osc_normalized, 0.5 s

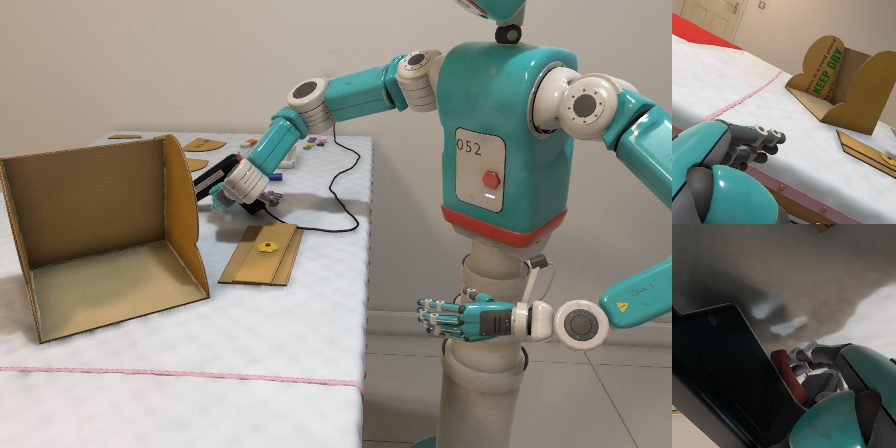R 265 -456 50, -62 -78 -3, 56 -42 -72, 63, tips 11 -5 81, 16 69 81, 4 70 82, -7 27 43, -14 26 39. L 275 98 57, -17 -97 -16, -99 17 -2, 63, tips 10 8 81, 14 -69 82, 3 -70 83, -8 -70 80, -19 -69 68. Camera 795 476 435, -60 -69 -40, -76 65 0

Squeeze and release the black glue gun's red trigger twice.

[-0.005, 0.007, 0.006, 0.000, 0.000, 0.000, -0.17, 0.041, 0.360, -0.144, -0.014, -0.163, -0.021, -0.005, -0.171, -0.029, 0.000, -0.001, -0.020, 0.006, 0.000, -0.014, -0.005, 0.007, 0.001, 0.000, 0.000, 0.000, -1.00, 0.000, 0.000, 0.000, 0.000, 0.000, 0.000, 0.000, 0.000, 0.000, 0.000, 0.000, 0.000, 0.000, 0.000, 0.000]
